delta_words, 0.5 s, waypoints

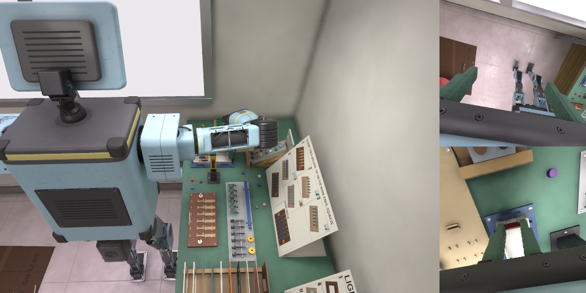R 57 1101 854, 1 99 -14, 2 -14 -99, 24. L -694 671 970, 0 100 0, 100 0 3, 110. Base. Camera 1146, 0 77 64, 100 0 0

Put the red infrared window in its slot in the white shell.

R down 6 near 1 tipaway 4 close 3 L up 1 B500500500
